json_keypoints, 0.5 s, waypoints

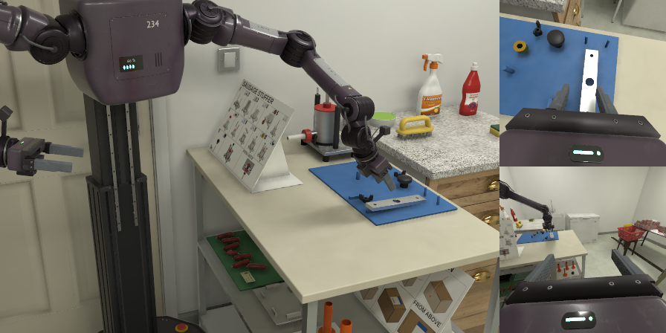R 341 -282 335, 54 83 -14, 84 -53 12, 110. L 466 610 88, 9 58 -81, 99 -17 -1, 51. Base. Camera 1532 -673 821, -74 54 -39, 59 81 0
{"right": {"points": [275.8, -381.6, 352.8, 286.3, -247.9, 327.9, 395.5, -316.8, 342.9]}, "left": {"points": [454.5, 541.2, 184.9, 500.6, 604.3, 87.2, 430.9, 616.4, 87.8]}, "base": [0.0, 0.0, 0.000]}

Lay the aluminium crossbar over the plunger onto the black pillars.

{"right": {"points": [274.8, -381.9, 352.9, 285.2, -248.1, 328.2, 394.5, -317.0, 343.1]}, "left": {"points": [473.2, 545.1, 178.1, 521.5, 607.6, 81.1, 452.0, 621.0, 81.0]}, "base": [0.1, 0.0, 0.000]}
